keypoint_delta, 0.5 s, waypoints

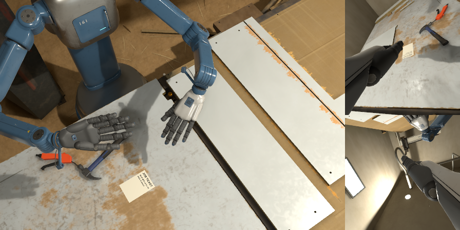R -304 1186 481, 62 -53 -58, 76 23 60, 40, tips 79 147 105, 37 200 143, 6 218 145, -25 206 138, -56 171 126. L -16 1563 781, -3 100 -3, 60 4 80, 43, tips 78 -147 105, 38 -205 137, 6 -218 145, -25 -205 139, -56 -171 126. Camera 1768, -4 89 46, 100 5 0

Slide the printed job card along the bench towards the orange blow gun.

R467546481537446611527499599t499500501i500504494r500499500l499503495 L474580467507501499492499499t500500500i500497496m500500500r500500500l499497495
